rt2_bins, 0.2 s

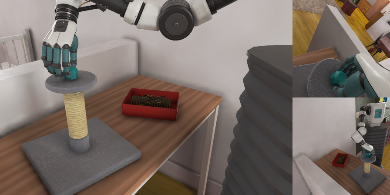R 588 -258 299, 0 0 -100, 21 98 0, 39, tips 15 20 124, 21 74 126, 4 75 125, -12 73 122, -28 74 109. Base. Camera 455 419 536, -12 -89 -44, -99 12 1

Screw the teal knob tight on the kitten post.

0 128 128 128 128 128 163 175 128 124 129 128 127 129 128 124 128 128 125 128 128 125 128 128 128 128
